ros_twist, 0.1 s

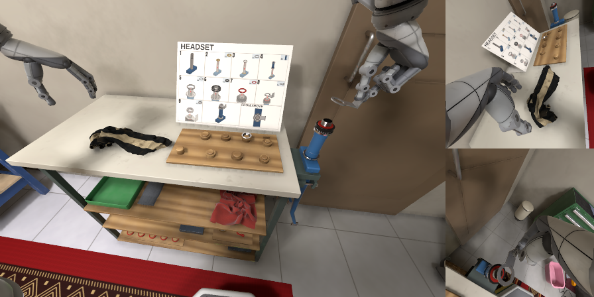R 543 -291 217, 0 17 -98, -1 -98 -17, 0, tips 18 45 134, 18 57 135, 7 49 68, -11 47 60. L 554 481 177, 0 0 -100, -64 77 0, 81, tips 11 -2 134, 25 -100 136, 7 -100 135, -11 -100 131. Base. Head 5 42. Camera 137 8 390, 74 6 -67, 9 -100 0

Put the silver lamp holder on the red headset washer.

right_twist: {linear: {x: -0.001, y: -0.004, z: -0.059}, angular: {x: 0.00, y: 0.00, z: 0.00}}
right_gripper: {position: 0.000}
right_thumb: {thumb_x: 0.000, thumb_y: 0.000, thumb_z: 0.010}
right_index: {index_x: 0.000, index_y: 0.000, index_z: 0.000}
right_middle: {middle_x: 0.000, middle_y: 0.000, middle_z: 0.000}
right_ring: {ring_x: 0.000, ring_y: 0.000, ring_z: 0.000}
left_twist: {linear: {x: 0.000, y: 0.000, z: 0.000}, angular: {x: 0.00, y: 0.00, z: 0.00}}
left_gripper: {position: 0.081}
left_thumb: {thumb_x: 0.000, thumb_y: 0.000, thumb_z: 0.000}
left_index: {index_x: 0.000, index_y: 0.000, index_z: 0.000}
left_middle: {middle_x: 0.000, middle_y: 0.000, middle_z: 0.000}
left_ring: {ring_x: 0.000, ring_y: 0.000, ring_z: 0.000}
cmd_vel: {linear: {x: 0.000, y: 0.000}, angular: {z: 0.00}}
head: {pan: 0.00, tilt: 0.00}
